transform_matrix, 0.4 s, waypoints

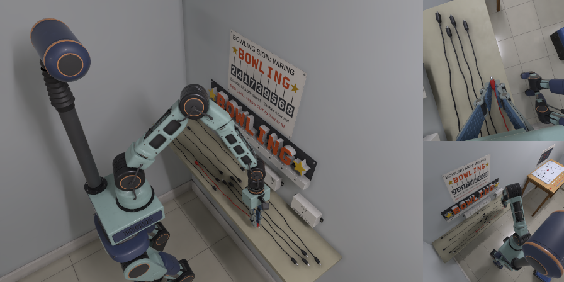R 421 -289 67, -1 -17 -99, -100 1 1, 11. Base. Camera -145 -784 1205, 41 60 -68, 83 -56 1
matrix: -0.011 -1.000 -0.008 0.421 -0.986 0.012 -0.169 -0.289 0.169 0.006 -0.986 0.067; gripper: 0.011
base: 0.000 0.000 0.000

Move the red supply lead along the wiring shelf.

matrix: -0.003 -1.000 0.000 0.423 -0.985 0.003 -0.173 -0.421 0.173 0.000 -0.985 0.074; gripper: 0.000
